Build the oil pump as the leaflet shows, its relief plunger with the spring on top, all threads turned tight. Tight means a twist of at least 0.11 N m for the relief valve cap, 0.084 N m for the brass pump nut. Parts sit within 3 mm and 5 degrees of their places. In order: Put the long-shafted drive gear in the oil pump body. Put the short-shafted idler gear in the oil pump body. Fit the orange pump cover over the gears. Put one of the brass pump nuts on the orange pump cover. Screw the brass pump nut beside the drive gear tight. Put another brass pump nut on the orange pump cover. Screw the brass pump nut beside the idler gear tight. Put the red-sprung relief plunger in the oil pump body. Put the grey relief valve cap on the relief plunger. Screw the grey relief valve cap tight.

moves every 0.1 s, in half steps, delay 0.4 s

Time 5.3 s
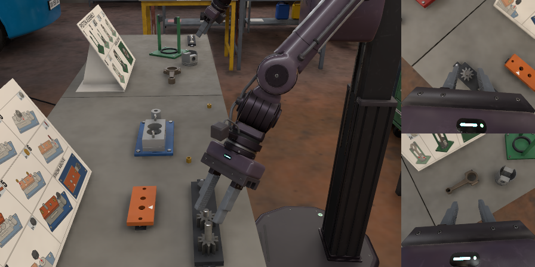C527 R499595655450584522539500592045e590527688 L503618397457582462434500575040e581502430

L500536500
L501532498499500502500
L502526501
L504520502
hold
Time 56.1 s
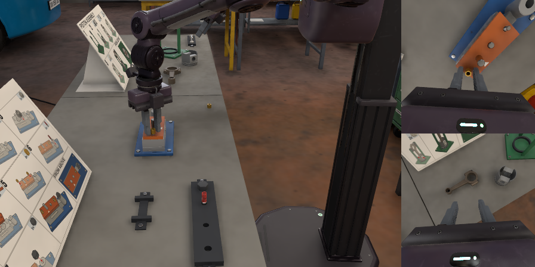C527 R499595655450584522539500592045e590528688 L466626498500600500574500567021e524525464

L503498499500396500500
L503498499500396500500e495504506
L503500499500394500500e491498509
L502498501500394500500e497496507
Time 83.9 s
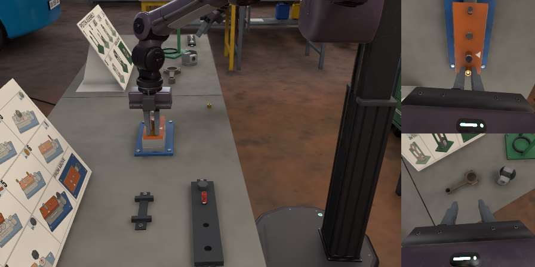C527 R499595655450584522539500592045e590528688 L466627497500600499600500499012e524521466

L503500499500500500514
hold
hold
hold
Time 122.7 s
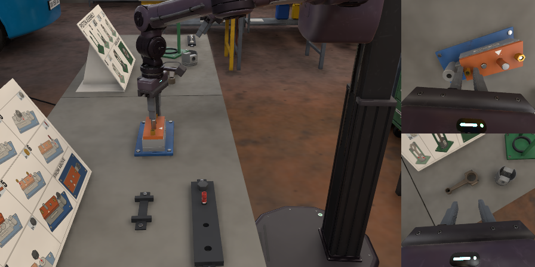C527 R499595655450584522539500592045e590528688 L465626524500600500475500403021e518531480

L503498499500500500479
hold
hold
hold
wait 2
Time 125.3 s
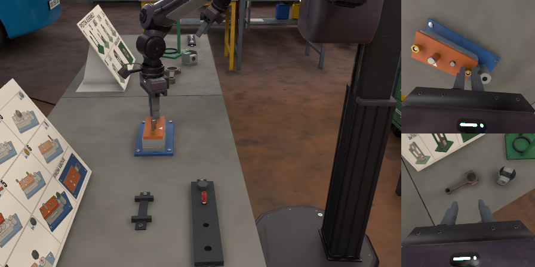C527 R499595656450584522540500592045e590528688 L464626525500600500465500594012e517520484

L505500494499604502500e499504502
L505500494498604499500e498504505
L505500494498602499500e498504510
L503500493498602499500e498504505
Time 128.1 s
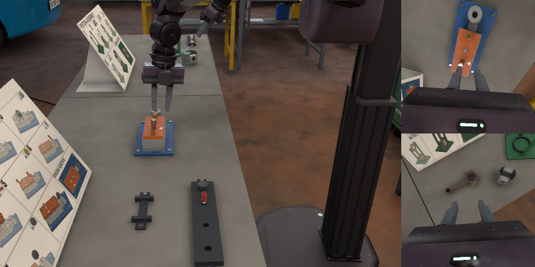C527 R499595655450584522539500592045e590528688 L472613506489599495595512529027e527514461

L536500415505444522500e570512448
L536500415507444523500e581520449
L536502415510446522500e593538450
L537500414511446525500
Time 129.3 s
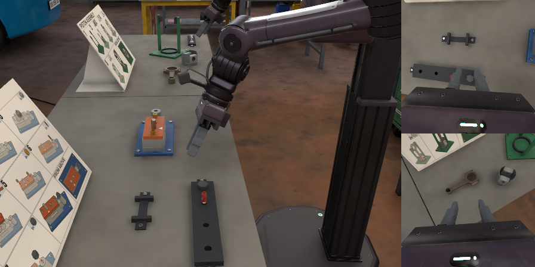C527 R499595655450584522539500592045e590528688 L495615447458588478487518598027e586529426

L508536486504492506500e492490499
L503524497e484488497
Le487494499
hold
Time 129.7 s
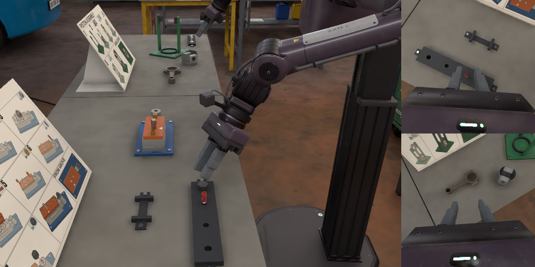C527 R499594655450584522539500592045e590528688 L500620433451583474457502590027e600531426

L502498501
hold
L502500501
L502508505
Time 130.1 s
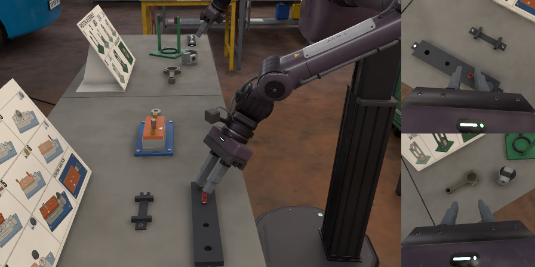C527 R499595655450584522539500592045e590528688 L501626431449582474454500589027e599530426

L501518512500502500500
L501522512
L499522506500502500500
L501520503e473492496
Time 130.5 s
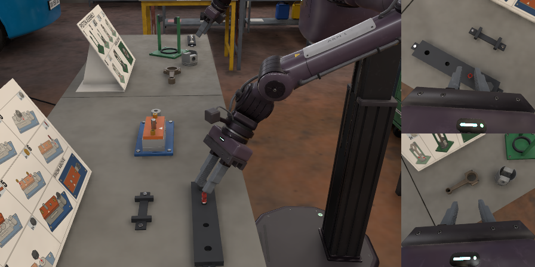C527 R499595655450584522539500592045e590528688 L501626431449582474454500589027e599530426

L504516502
hold
hold
hold
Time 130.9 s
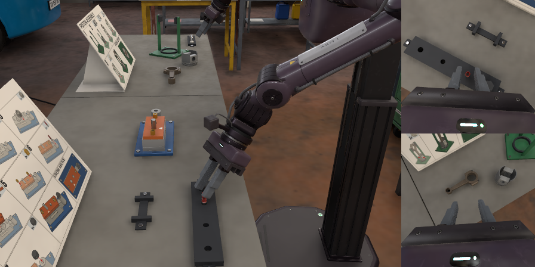C527 R499595655450584522539500592045e590528688 L500632433449582475455500589027e595529426

hold
hold
L501498503
hold
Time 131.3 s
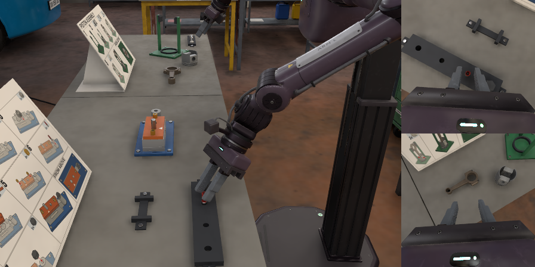C527 R499595655450584522539500592045e590528688 L501633433449582475455500589027e592528425

L501498503
hold
hold
L502500501500500500473
hold
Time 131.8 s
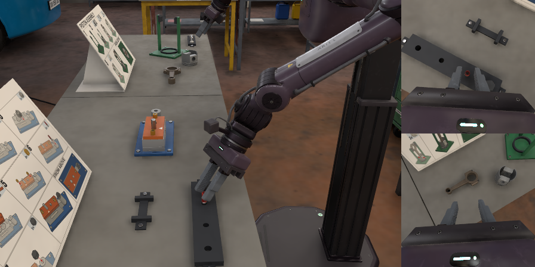C527 R499595655450584522540500592045e590528688 L500633434449582475455500589027e592528425

hold
hold
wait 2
L502494501
L502480501
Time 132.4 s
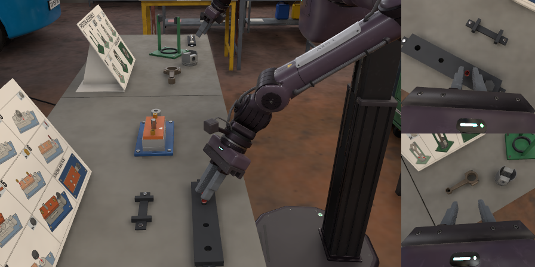C527 R499595655450584522539500592045e590528688 L500633434449582475455500589012e592528425

L500460504
L494442519500504500500
L488434536500506500500
L479440561498510499500
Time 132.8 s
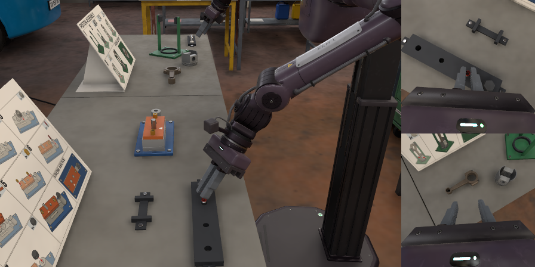C527 R499595655450584522539500592045e590528688 L501633434449583475455500589010e592528425

L470452581498514499500
L465466592500516500500
L463478595500516500500
L464484598500516500500
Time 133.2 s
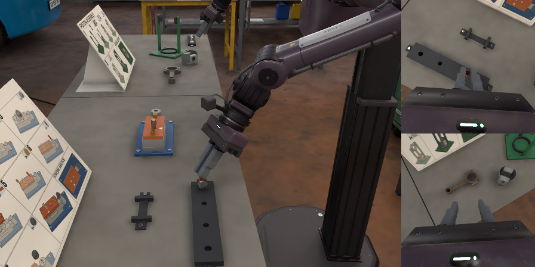C527 R499595655450584522540500592045e590528688 L498620439448582477458500591010e597528426

L466488599500516500500
L464488598500516500500
L464490598502516501500e404490527
L464490598502514501500e402490532
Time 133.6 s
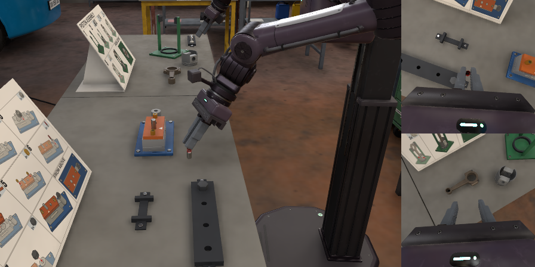C527 R499595655450584522539500592045e590528688 L490614460446582483470500595010e585528426

L465488596500514500500e405496540
L467490597500516500500e409494546
Re498498499 L466490599500516500500e409494555
L464488598500514500500
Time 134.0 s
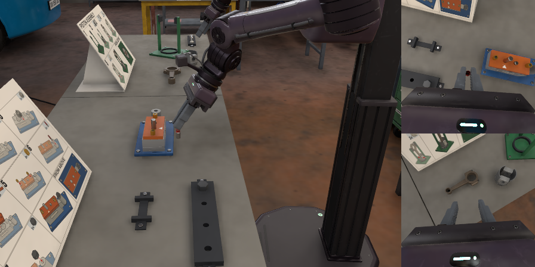C527 R499595655450584522539500592045e590528688 L482611482444582490482500598010e565527430

L466490599500514500500
L465492596500514500500
L466492594502514501500
L470500585502514501500
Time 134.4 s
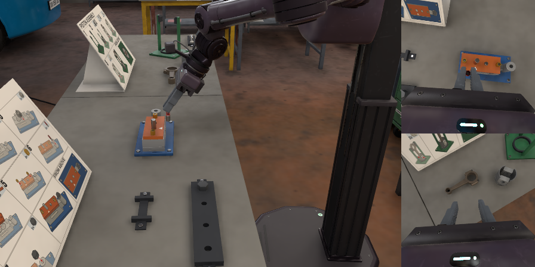C527 R499594655450584522539500592045e590528688 L474609504444583496493500600010e546526440

L475510574499512502500e456506559
L482522553499508502500e467508549
L490530533502504501500
L496528514
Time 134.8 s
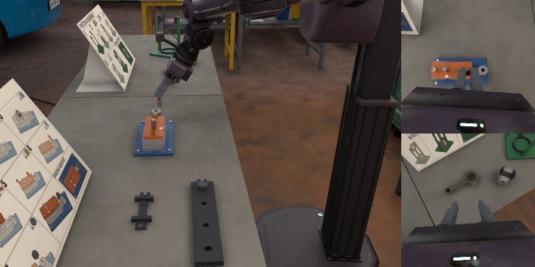C527 R499595655450584522540500592045e590528688 L466608526444583502504500600010e531526455

L499520502
L503510497
hold
hold
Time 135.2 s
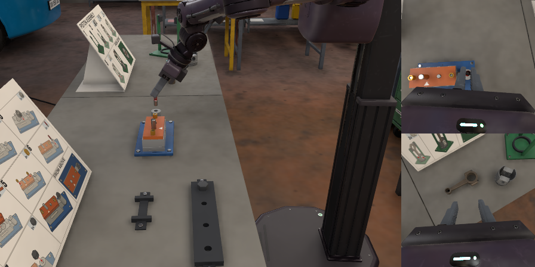C527 R499595656450584522540500592045e590528688 L463614537444582505509500600010e524528465

hold
hold
hold
L502498496
hold
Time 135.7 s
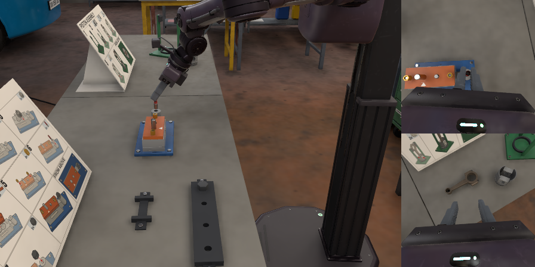C527 R499595655450584522539500592045e590528688 L463616537443582505509500600010e524530466

L502498496
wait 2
L503504497
L503508497
L503508497
L501506498
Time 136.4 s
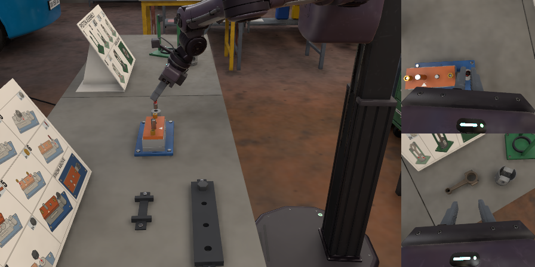C527 R499595655450584522539500592045e590528688 L463616536443582505509500600010e524530465

L501504498
L503504499
hold
hold
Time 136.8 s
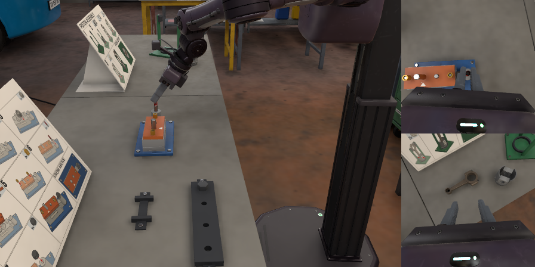C527 R499595655450584522539500592045e590528688 L463618536443582505509500600010e524531465

hold
L503504499
L503512499
L503518497
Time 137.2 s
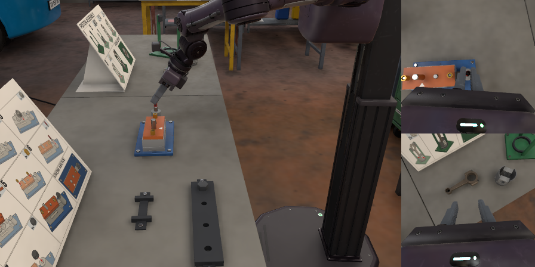C527 R499595655450584522539500592045e590528688 L463618536443582505509500600010e524531466

L502518496
L501518498
L503516499
hold
hold
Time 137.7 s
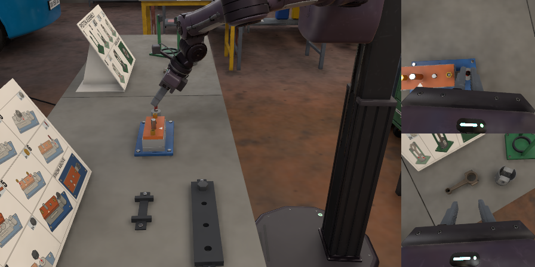C527 R499595655450584522539500592045e590528688 L463621536443582505509500600010e524532466

hold
L501498498500500500534
hold
hold
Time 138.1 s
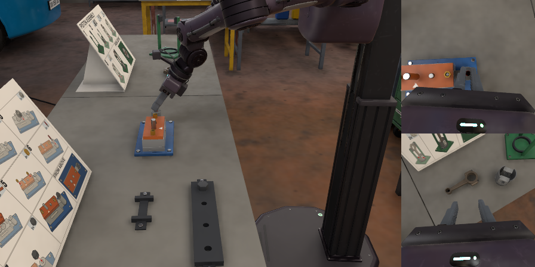C527 R499595655450584522539500592045e590528688 L463624536443582505509500600010e523534467

hold
L503500497
hold
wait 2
L501488498
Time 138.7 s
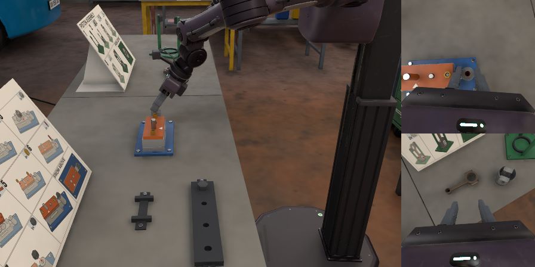C527 R499595655450584522540500592045e590528688 L463624536443582505509500600035e523534467

L502470496
L507458485503496497500
L518454464508490493500
L527462440510482487500
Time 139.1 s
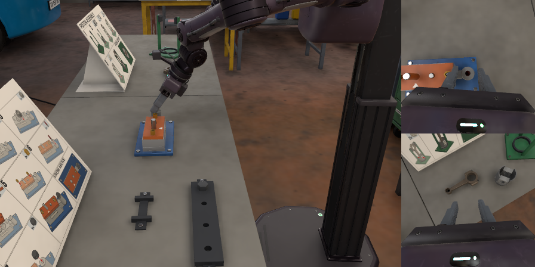C527 R499595655450584522540500592045e590528688 L463624536444582505509500600044e523534467

L534478425514476484500e536482446
L538494416515472482500
L541502411513472482500
L541504411513472482500
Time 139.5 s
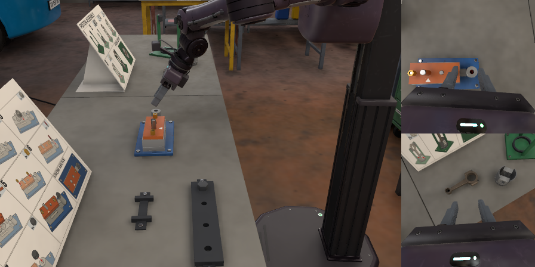C527 R499595656450584522539500592045e590528688 L465616531446584505503496600044e526531462

L540506413512470483500
L539506414510470483500
L538506416508470482500
L539506419508470482500
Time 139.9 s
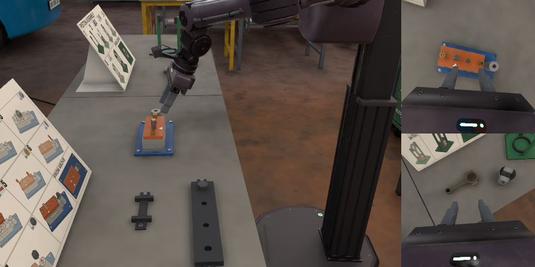C527 R499595655450584522539500592045e590528688 L473614512457590504481487597044e536528449

L539506419507470484500
L537504418507470484500
L538504416506470483500
L538504416504468482500e534494483
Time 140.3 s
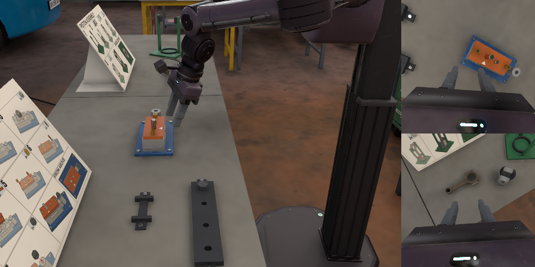C527 R499595655450584522539500592045e590528688 L481616493469595503457483589044e548529438

L538504416503468484500e530494487
L537508418503468484500e529496489
L538514423501470483500
L534520430500472485500
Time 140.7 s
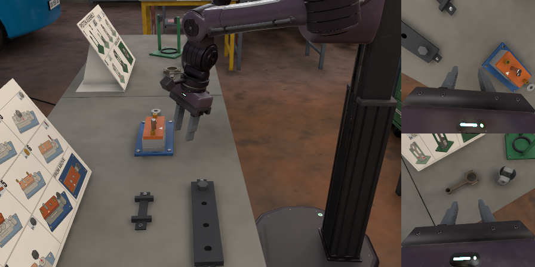C527 R499595655450584522539500592045e590528688 L489617475481598502436486576044e559529432

L531528437500476487500
L525534450500480491500
L517540468498486495500
L510538483499492497500
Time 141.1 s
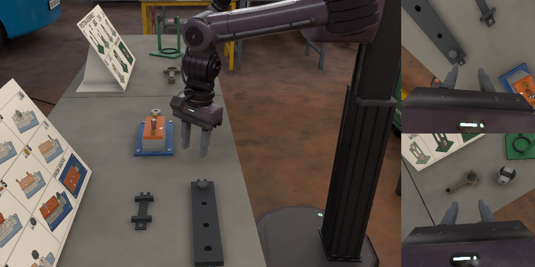C527 R499595655450584522539500592045e590528688 L497620457493600501419494558044e566528430

L505528494
L503516499
hold
hold
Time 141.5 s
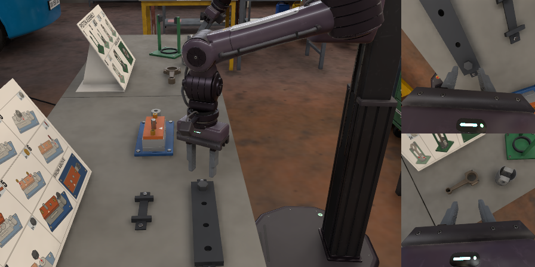C527 R499595655450584522539500592045e590528688 L501628448500600500411500546044e567529429

hold
hold
hold
L501498503
hold
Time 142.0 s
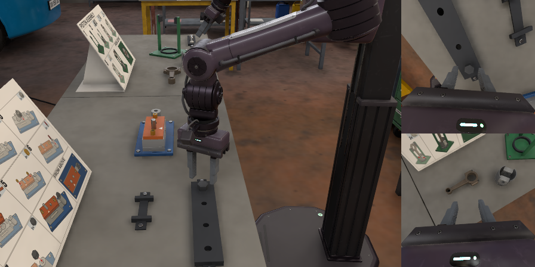C527 R499595655450584522539500592045e590528688 L501631447500600500411500546044e566530430

L501498503
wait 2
L502508505
L502518510
L503524508
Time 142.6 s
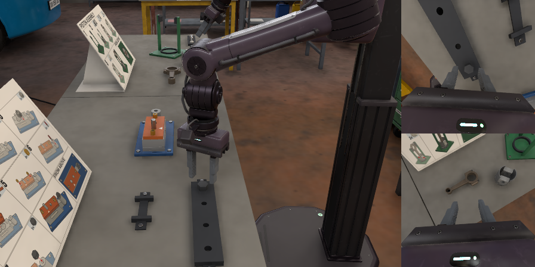C527 R499595655450584522540500592045e590528688 L501631447500600500411500546044e566530430

L502524505
L503518503
L502512501500500500500
L503508499
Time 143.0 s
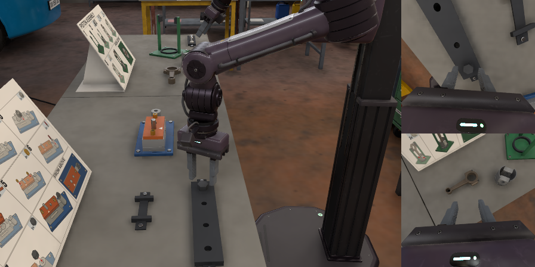C527 R499595655450584522539500592045e590528688 L501634449500600500411500546044e565531430

hold
hold
hold
L502498501500500500460
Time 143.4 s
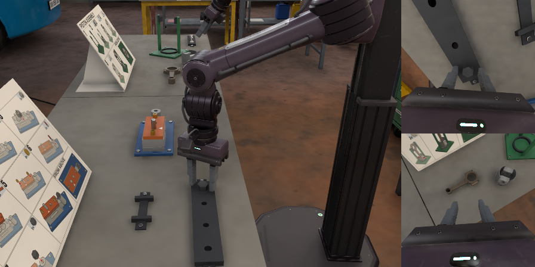C527 R499595655450584522539500592045e590528688 L501638449500600500411500546044e563532431

L502498501500500500460
L502498501500500500460
hold
L502498501500500500467
hold
L502488501500498500500
L502468501
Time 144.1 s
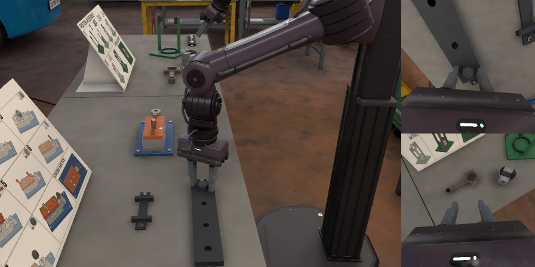C527 R499595655450584522539500592045e590528688 L501638449500600500411500546033e563532431

L496448514500492500500
L486434535500482500500
L478436554500474500500e474486508
L474452567500464500500e458490516
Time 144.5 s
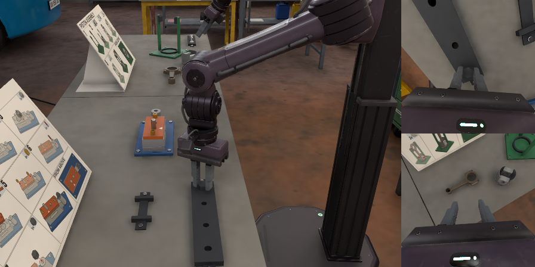C527 R499595655450584522539500592045e590528688 L501638449500600500411500545022e563532431

L470468574498458499500e445496523
L466478579498458499500
L464482583500458500500
L465486587502456501500e431496541
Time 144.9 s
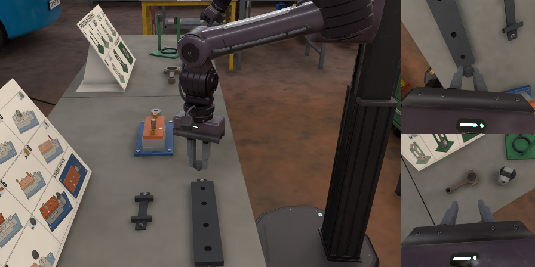C527 R499595655450584522540500592045e590528688 L498625456500600500406500534022e562529431

Re496502500 L466488590502456501500e429486549
L463488591500458500500e428476557
Re494498499 L463488591500458500500e428470566
L462488588500456500500e435466569
